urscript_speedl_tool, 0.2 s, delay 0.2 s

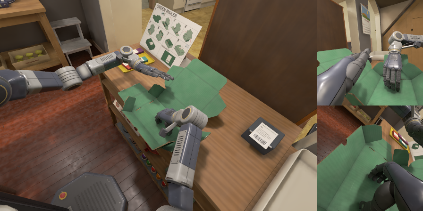R 67 608 364, 0 100 1, -58 -1 81, 60, tips 15 8 125, 21 84 125, 4 84 125, -12 85 122, -27 87 109. L 9 516 527, 28 63 -73, -82 54 15, 28, tips 55 -104 74, 26 -141 100, 4 -153 102, -17 -145 98, -40 -123 85. Base. Camera 1485, 6 77 63, 100 -7 0

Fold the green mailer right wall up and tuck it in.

speedl(in_tool([-0.002, -0.001, 0.005, 0.00, 0.00, 0.00]), a=5) # right
rq_move(99) # right
set_thumb([0.002, 0.007, 0.002]) # right
set_index([0.000, 0.000, 0.000]) # right
set_middle([0.000, 0.000, 0.000]) # right
set_ring([0.000, 0.000, 0.000]) # right
set_little([0.000, 0.000, 0.000]) # right
speedl(in_tool([-0.119, -0.033, 0.157, 0.15, -0.14, -0.16]), a=5) # left
rq_move(178) # left
set_thumb([0.000, 0.000, 0.000]) # left
set_index([0.000, 0.000, 0.000]) # left
set_middle([0.000, 0.000, 0.000]) # left
set_ring([0.000, 0.000, 0.000]) # left
set_little([0.000, 0.000, 0.000]) # left
set_base([0.000, 0.000, 0.00])
